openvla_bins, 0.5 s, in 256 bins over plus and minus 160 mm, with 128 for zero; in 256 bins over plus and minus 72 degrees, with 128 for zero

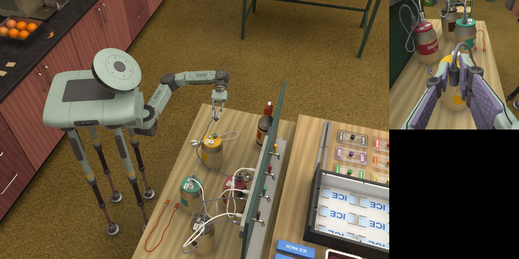R 120 -76 2111, -17 93 -32, -98 -12 18, 16. Base. Camera 1822, -4 -67 -75

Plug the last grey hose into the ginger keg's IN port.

123 166 103 100 119 127 0 128 128 128
